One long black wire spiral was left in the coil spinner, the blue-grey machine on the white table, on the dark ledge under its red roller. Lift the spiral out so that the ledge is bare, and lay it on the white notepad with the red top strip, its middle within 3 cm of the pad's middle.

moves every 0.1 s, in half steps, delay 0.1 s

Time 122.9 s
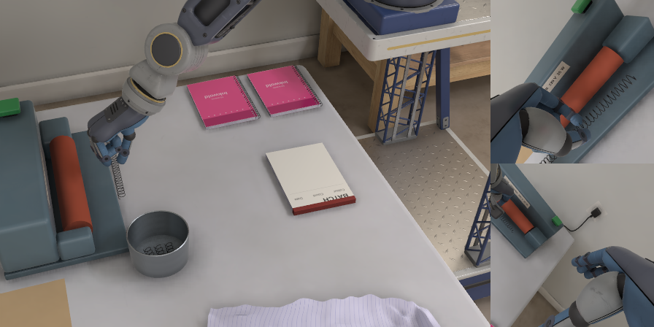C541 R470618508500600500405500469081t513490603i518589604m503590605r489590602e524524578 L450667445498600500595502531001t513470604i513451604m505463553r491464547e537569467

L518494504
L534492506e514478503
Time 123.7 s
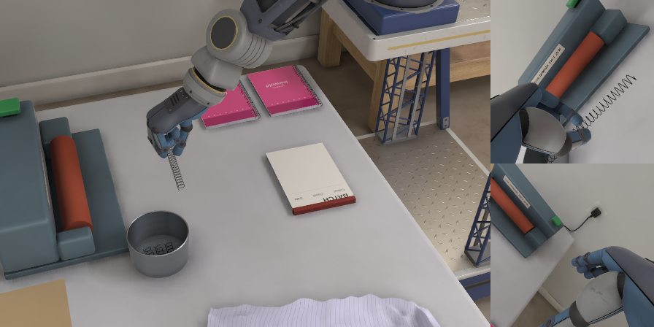C541 R470618508500600500405500469081t513490603i518589604m503590605r489590602e524524578 L478665448498600499595502531001t513470604i513451604m505462553r491464547e565565460

L609502514e608504491
L609506516e605506499
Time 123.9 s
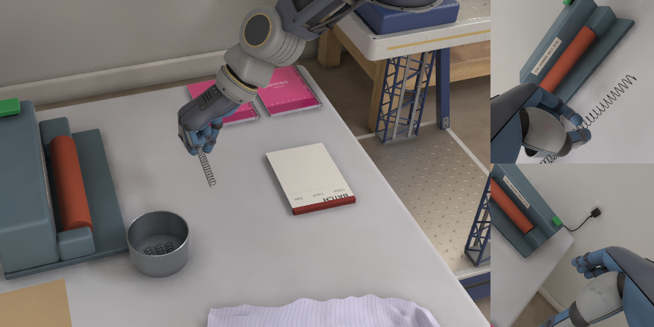C541 R470618508500600500405500469081t513490603i518589604m503590605r489590602e524524578 L487665450498600499595502531001t513470604i513451604m505462553r491464547e571565459

L609510516e604510505
L609516516e601514511
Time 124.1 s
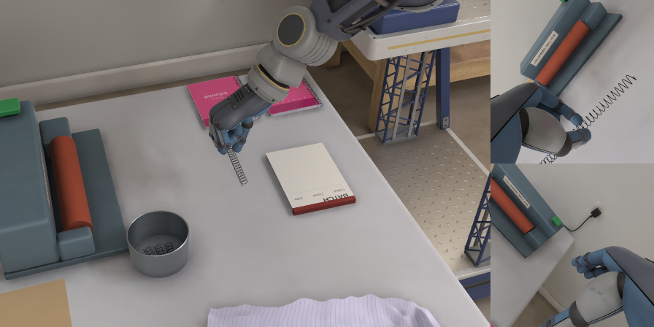C541 R470618508500600500405500469081t513490603i518589604m503590605r489590602e524524578 L501667451498600499595502531001t513470604i513451604m505462553r491464547e589567459

L607522513e599518516
L603530513e595526518
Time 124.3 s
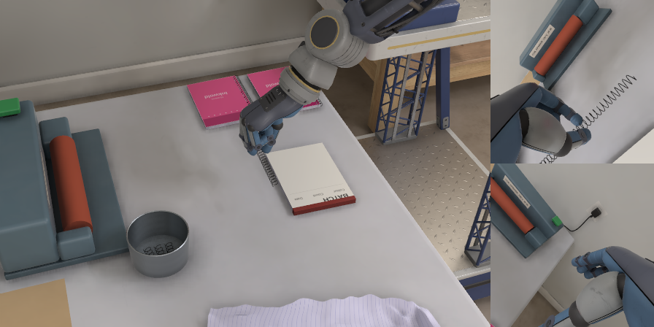C541 R470619508500600500405500469081t513490603i518589604m503590605r489590602e524524578 L513669453498600499595502531001t513470604i513451604m505462553r491464547e600569461

L585536511e579534514
L563538509e559538508
